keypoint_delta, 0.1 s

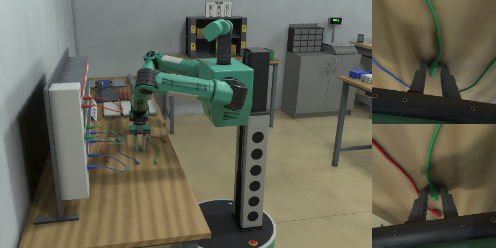R -279 807 2214, -6 91 41, -99 0 -13, 23. L -237 807 1898, 4 92 -40, 99 1 14, 24. Base. Camera 822, 0 33 94, 100 0 0

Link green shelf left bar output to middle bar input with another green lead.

R500502500478500497524500503 L499503500477499496525500503 B500500500
